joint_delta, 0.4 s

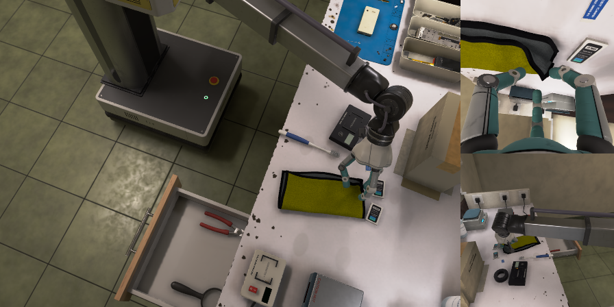R joints 22 198 198 -30 -73 -8, 846 -451 317, 9 -55 -83, 98 -11 18, 45, tips 0 -30 147, 26 16 147, -26 15 147. Torso joints 531. Camera 637 -836 1242, -14 35 -93, 93 36 0

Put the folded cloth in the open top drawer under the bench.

R481492492424521539499t500500500i500500500m499501500
